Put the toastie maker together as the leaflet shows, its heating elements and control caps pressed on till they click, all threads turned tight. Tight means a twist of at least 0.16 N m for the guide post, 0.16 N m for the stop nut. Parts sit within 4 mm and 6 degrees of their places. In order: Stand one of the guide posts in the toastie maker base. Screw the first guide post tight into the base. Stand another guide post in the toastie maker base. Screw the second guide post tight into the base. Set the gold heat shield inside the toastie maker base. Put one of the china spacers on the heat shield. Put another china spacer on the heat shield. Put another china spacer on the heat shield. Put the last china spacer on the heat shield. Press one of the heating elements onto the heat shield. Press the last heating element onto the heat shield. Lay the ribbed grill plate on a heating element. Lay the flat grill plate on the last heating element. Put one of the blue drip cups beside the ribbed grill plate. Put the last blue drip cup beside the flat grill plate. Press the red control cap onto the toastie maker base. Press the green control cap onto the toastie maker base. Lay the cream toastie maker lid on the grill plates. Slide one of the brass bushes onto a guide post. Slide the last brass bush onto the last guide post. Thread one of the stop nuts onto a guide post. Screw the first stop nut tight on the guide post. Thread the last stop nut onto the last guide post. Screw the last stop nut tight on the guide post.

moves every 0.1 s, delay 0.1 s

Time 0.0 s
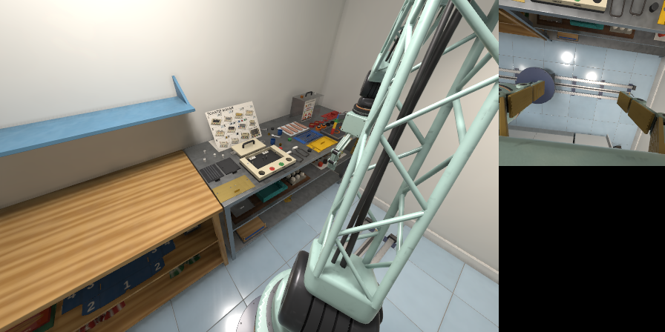C540 R609624404500600500582500557176e568457330

hold
R500497500
R500493500
R500484500
R500474500
R500474500
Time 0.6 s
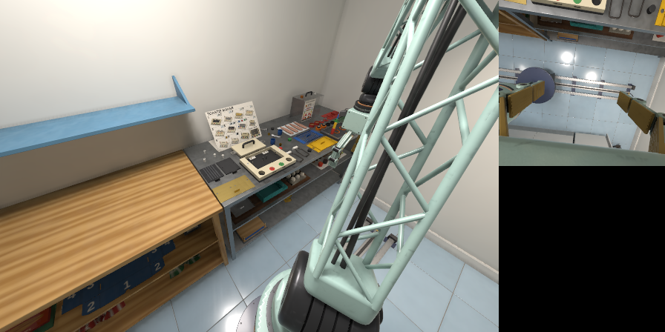C540 R609620404500600500582500557176e566456328

R500483500
R500492501
hold
hold
hold
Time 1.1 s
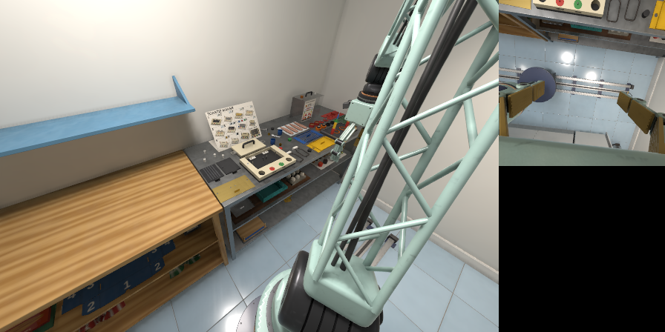C540 R609613404500600500582500557176e564454324

hold
B500498500
B500494500
B500488500
B500482500
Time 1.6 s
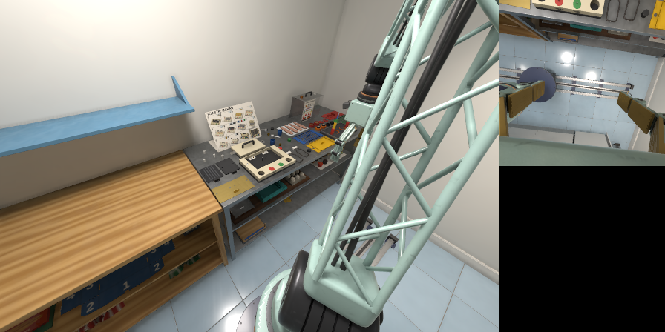C540 R609613404500600500582500557176e564454323

B500475500
B500469501
B500464501
B500459500
B500454500
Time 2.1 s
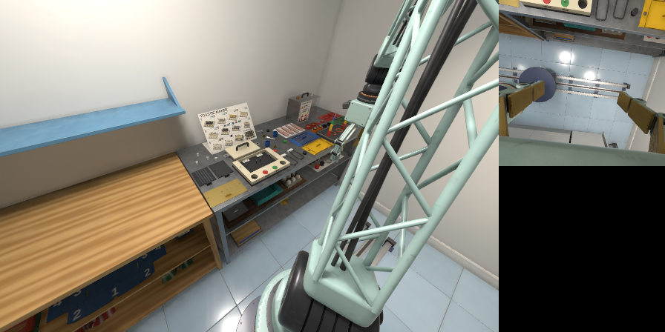C540 R609613404500600500582500557176e562454322

B500449501
B500445501
B500441501
B500437500
B500434501
